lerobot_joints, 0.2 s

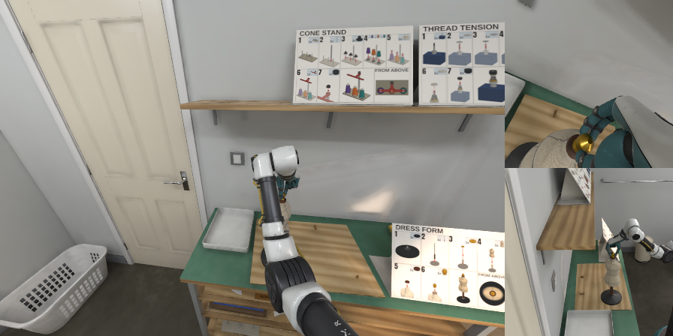R joints 55 -7 81 -26 -103 24, 613 -229 398, 0 1 -100, 85 -53 -1, 19, tips 15 31 124, 24 64 125, 7 64 125, -10 40 61, -21 40 55. Torso joints 456. Base. Camera 83 -18 789, 88 -15 -44, -17 -99 0
{"j1.pos": 54.8, "j2.pos": -7.5, "j3.pos": 81.2, "j4.pos": -25.7, "j5.pos": -103.1, "j6.pos": 23.7, "grip.pos": 19, "thumb_x.pos": 15.0, "thumb_y.pos": 30.7, "thumb_z.pos": 123.8, "index_x.pos": 24.0, "index_y.pos": 64.4, "index_z.pos": 125.0, "middle_x.pos": 6.5, "middle_y.pos": 64.0, "middle_z.pos": 124.7, "ring_x.pos": -9.5, "ring_y.pos": 39.9, "ring_z.pos": 60.6, "little_x.pos": -21.1, "little_y.pos": 39.7, "little_z.pos": 54.7, "t1.pos": 455.7, "forward.pos": 0.0, "left.pos": 0.0, "turn_left.pos": 0.0}

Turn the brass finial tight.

{"j1.pos": 59.6, "j2.pos": -10.7, "j3.pos": 67.3, "j4.pos": -41.5, "j5.pos": -106.8, "j6.pos": 49.6, "grip.pos": 4, "thumb_x.pos": 16.5, "thumb_y.pos": 40.6, "thumb_z.pos": 121.0, "index_x.pos": 22.9, "index_y.pos": 58.9, "index_z.pos": 123.2, "middle_x.pos": 6.3, "middle_y.pos": 59.5, "middle_z.pos": 123.0, "ring_x.pos": -9.5, "ring_y.pos": 40.5, "ring_z.pos": 58.0, "little_x.pos": -21.0, "little_y.pos": 40.2, "little_z.pos": 53.0, "t1.pos": 455.7, "forward.pos": -0.1, "left.pos": -0.1, "turn_left.pos": 0.0}
